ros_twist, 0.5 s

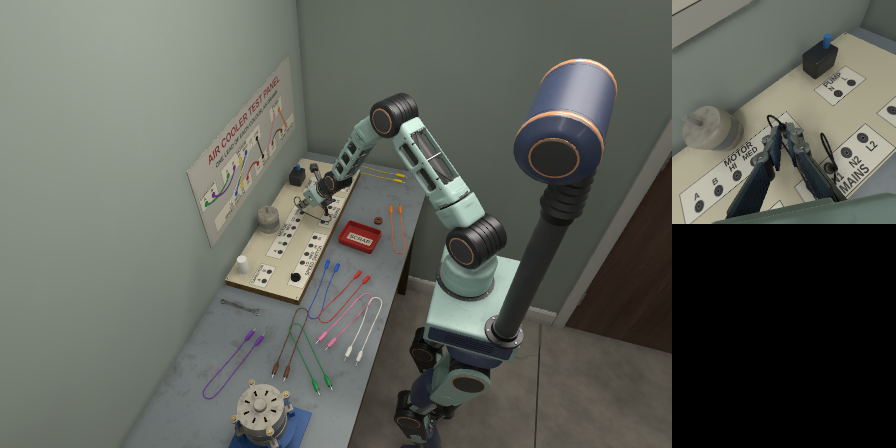R 615 -296 85, 57 -26 -78, -43 -90 -1, 11. Base. Camera 89 813 1245, 24 -65 -72, -95 -32 -2

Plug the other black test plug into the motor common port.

twist: {linear: {x: -0.003, y: -0.001, z: -0.025}, angular: {x: -0.02, y: -0.03, z: 0.00}}
gripper: {position: 0.000}
cmd_vel: {linear: {x: 0.000, y: 0.000}, angular: {z: 0.000}}
